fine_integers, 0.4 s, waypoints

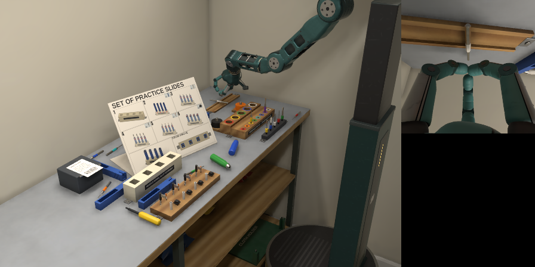R 667 -126 64, 55 8 -83, 29 91 28, 5, tips 0 -8 144, 7 4 140, -14 8 143. Base. Camera -468 1647 922, 51 -72 -46, -82 -57 -2
66659,-12636,6439,4934,25232,2523,521,0,-849,14437,705,407,14019,-1392,804,14252,0,0,0

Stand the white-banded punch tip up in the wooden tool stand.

66659,-12640,6450,4938,25227,2523,1226,0,-881,14622,904,478,14752,-2160,1259,15056,11,0,0
